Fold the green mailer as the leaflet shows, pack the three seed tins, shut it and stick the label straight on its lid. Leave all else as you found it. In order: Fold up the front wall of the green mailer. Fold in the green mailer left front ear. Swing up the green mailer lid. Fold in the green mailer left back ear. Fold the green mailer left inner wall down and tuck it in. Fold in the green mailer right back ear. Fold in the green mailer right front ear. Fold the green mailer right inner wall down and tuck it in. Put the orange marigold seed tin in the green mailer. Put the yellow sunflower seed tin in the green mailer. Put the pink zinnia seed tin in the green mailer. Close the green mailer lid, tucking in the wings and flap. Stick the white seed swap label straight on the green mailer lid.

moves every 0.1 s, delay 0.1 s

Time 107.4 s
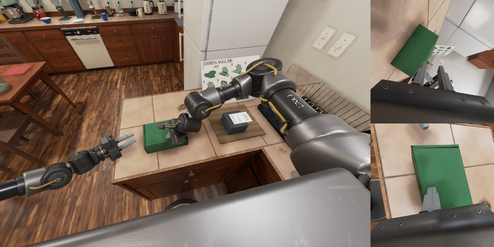C552 R479638331451584524479463590000e568558339 L438632328573520566494406535028e352581246 E488552

R500507500
hold
hold
hold
R503494498 L494499514495507513497
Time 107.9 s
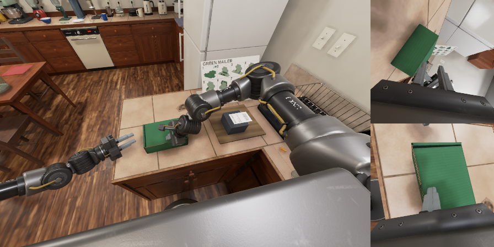C552 R479639331451584524480462590000e568559339 L438632328573520566494406535028e352581246 E488552

R506488496 L489499527491513526500
R512489493e506486501 L485497535489516533500
R518495490499500499500e509490501 L487500533488516534500
R522498487498500499500 L493500533489515534500
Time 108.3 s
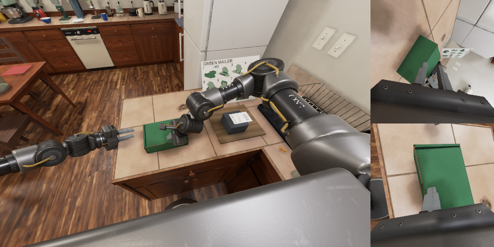C552 R484636328452584523479463591000e571555339 L433632340569557545539419543025e354564261 E488552

R522498486498500499500 L500502534489516534500e542452573
R522501488 L509504533488516534500
R522504491499499499500 L515505532489516535500
R522509495498499499500 L519508529489515535500
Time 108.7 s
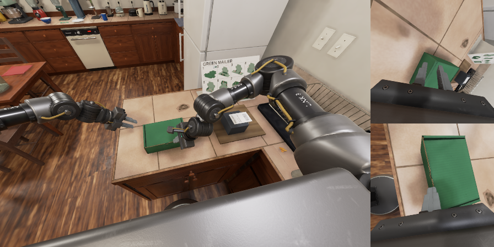C552 R492636323452585522479465591000e578556338 L435634353545586524576449540025e377546291 E488552

R521512499 L521510526489515534500
R518516502498500499500 L521516518491513529500
R515518504 L521523510493510523500
R508521505499500499500 L518529501496506513500
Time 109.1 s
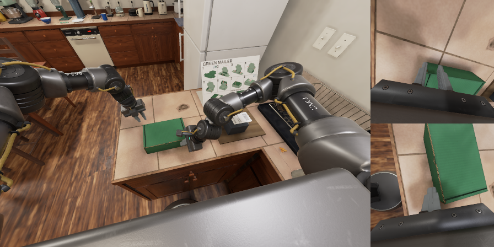C552 R499642323453586519478467592000e586561336 L442639362507600506596492527025e413542310 E488552

R502521508499500499500 L515530495499501505500
R501513514e508505498 L505521487500494501500
R503504521 L497508481500487500500
R507500527 L492500474500478500500e474497495
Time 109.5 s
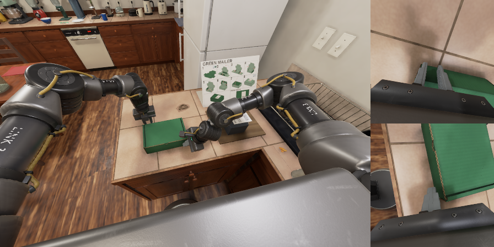C552 R502648328454587518477469592000e591564334 L447649359499600503595500530025e417548311 E488552

R510500531 L492500468500471500500e471497493
R508500535 L494500466500468500500e471502492
R504500536 L496501465499467500500e474507492
R499499534 L499501468499469500500e481507493
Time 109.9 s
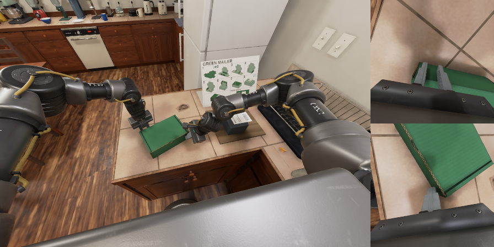C552 R505649341454587518477469592000e594563334 L444648346498600503576500566025e405548308 E488552

R497499529 L501501472499473500500e487505495
R497499520 L503500481500481500500
R499499510 L502499489500489500500
R504492502 L499489497
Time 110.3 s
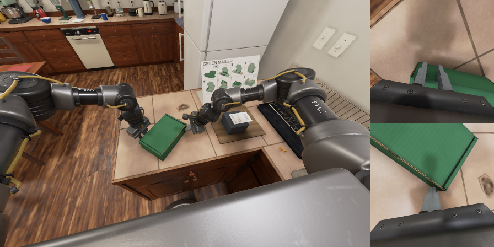C552 R505648351454587518477469592000e594561334 L445648336497600502549500587025e402550306 E488552

R508485497 L495479502
R507488496 L495483502
R503495498 L498493500
hold
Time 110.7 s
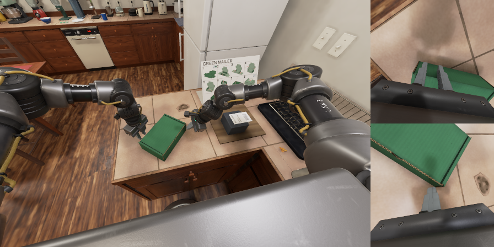C552 R507644351454587518477469592000e596559334 L443642336497600502548500588025e400546306 E488552

R500500500
hold
R509494495497502502500 L500492500
R525484485493506506500 L500478499
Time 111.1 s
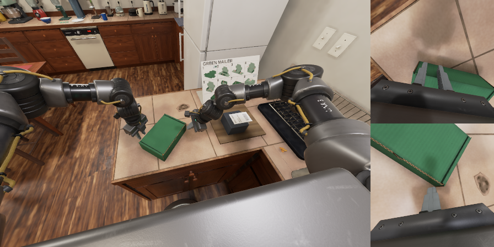C552 R508643350454587517479470593000e599558332 L443641336497600502548500588025e400545305 E488552

R538476478488511511500 L503467499
R543474475482517517500 L508464500500501500500e506468499
R544475475477520521500 L516469502e515468502
R544477477476521522500 L524478504e522477505
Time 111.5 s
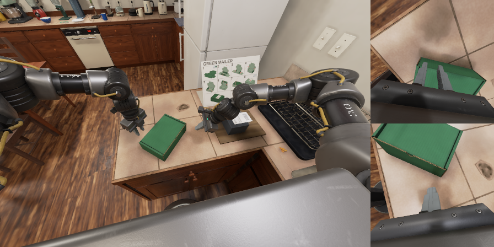C552 R522634342441580511500487599000e624558318 L445629337497600502548500587025e402533305 E488552

R546480480476521522536 L530485505
R548484482476521522500 L532489505500501500500
R551489486475522522500 L526493503
R553495489475522522500 L514497501
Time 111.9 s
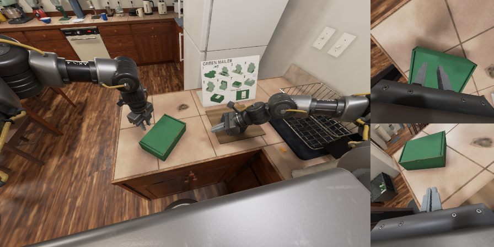C552 R544626333420559509532530590023e646558292 L458623338497600502549500587025e412530308 E488552

R554500492476521522500
R553501493476521522500
R553502494476522522500
R555503494476522521500
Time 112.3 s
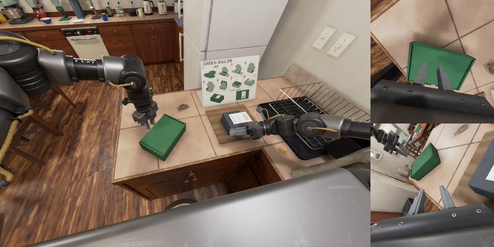C552 R564626330409539517540565565036e655556273 L459623339497600502549500587025e413530308 E488552

R555504496476522521500
R555506500476522522500
R551510510476522522500
R544515522477522521500
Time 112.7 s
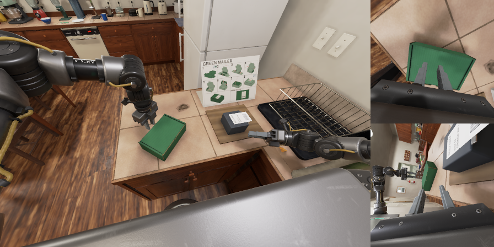C552 R589629331410518539528594520036e656557269 L459623339497600502549500587025e413530309 E488552

R532515525481518518500e489530522
R517511519490510511500 L500500501
R508507515496505505500
R506507512498503503500
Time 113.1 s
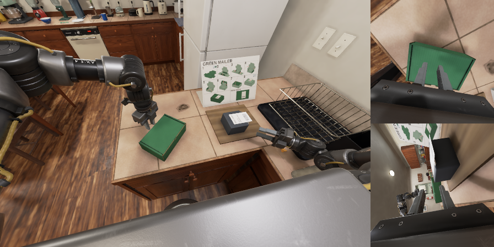C552 R598633338415512551513599500036e653567275 L459623339497600502549500587025e413530308 E488552

R506506512498503502500
R505506512498502502500e496511503
R505506513498502502500e499513494
R505506519498502502500e499515491
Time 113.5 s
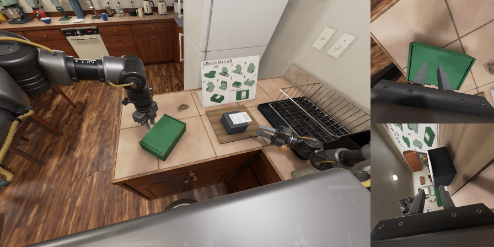C552 R601636343416510553510599496036e651572276 L459623339497600502549500587025e413530308 E488552

R504506533e495520496
R501505538e491521505
R500502526e494512504
hold
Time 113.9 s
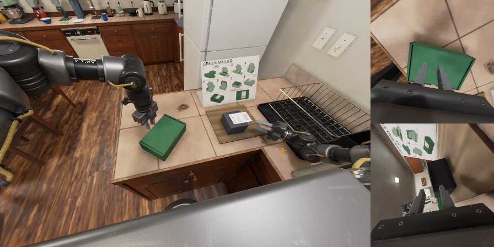C552 R602638356416510554508600494036e649580276 L459623339497600502549500587025e413530308 E488552

hold
hold
hold
hold
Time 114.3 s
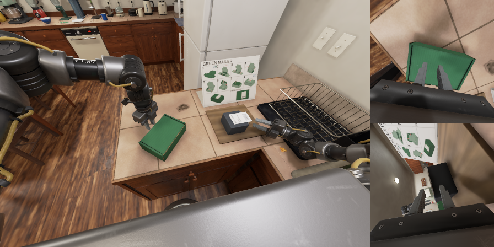C552 R602638356417510554509599495036e649580276 L459623339497600502549500587025e413530309 E488552

hold
R499501501
hold
hold
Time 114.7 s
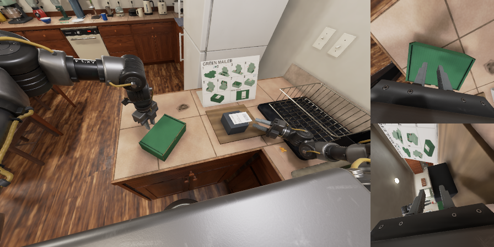C552 R602638356417510554508599495036e649580276 L459623339497600502549500587025e413530308 E488552

R500499500
hold
R500500501
R494500509
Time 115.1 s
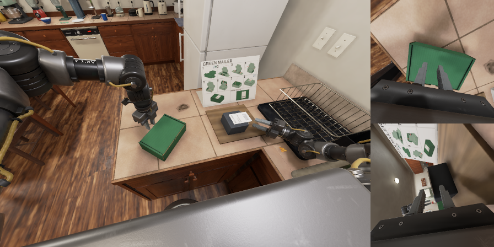C552 R602638357417510554508599495036e648580276 L459623339497600502549500587025e413530308 E488552

R486500520e495505507
R484500521e495506506
R486500516e497505502
R492499508
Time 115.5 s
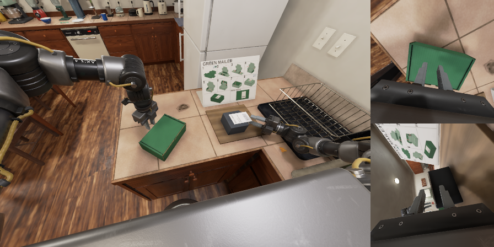C552 R596638365417510554508600495036e647583278 L459623339497600502549500587025e413530308 E488552

hold
hold
R500500500500500499464
hold
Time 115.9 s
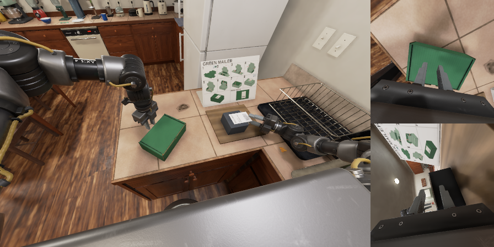C552 R596638365417510554509599495036e646582279 L459623339497600502549500587025e413530308 E488552

R500500500
hold
hold
hold
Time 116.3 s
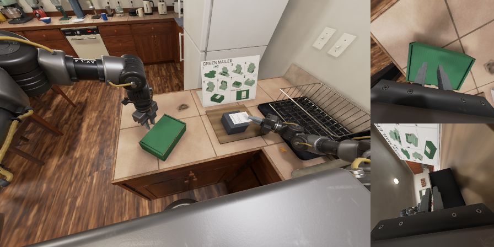C552 R596637365417510554509600495000e647582279 L459623339497600502549500587025e413530309 E488552

hold
hold
hold
hold
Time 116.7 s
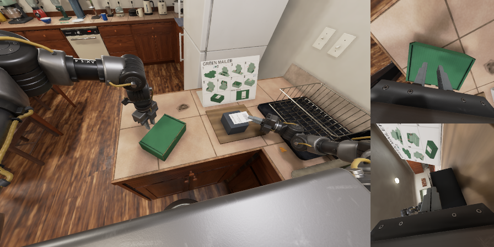C552 R596637365417509554508600496000e647583279 L459623339497600502549500587025e413530308 E488552

R500497500
R501488499
R505469496
R506454492499501500500
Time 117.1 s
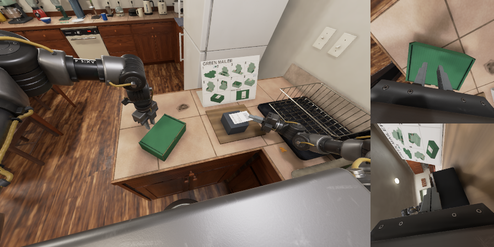C552 R597632364417510554509599495000e649577277 L459623339497600502549500587025e413530308 E488552

R493452488500503500500
R474463485501506501500
R457480485501509501500
R447495486501511501500
